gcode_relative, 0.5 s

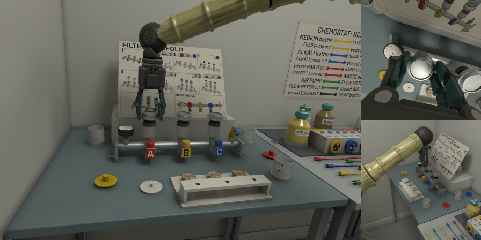R 867 -23 156, 1 0 -100, -35 -94 0, 56. Camera 215 298 362, 79 -54 -29, -54 -84 8

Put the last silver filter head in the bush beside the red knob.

G91 G1 X0.2 Y0.1 Z-0.2 A0.0 B0.0 C0.0 S65.8
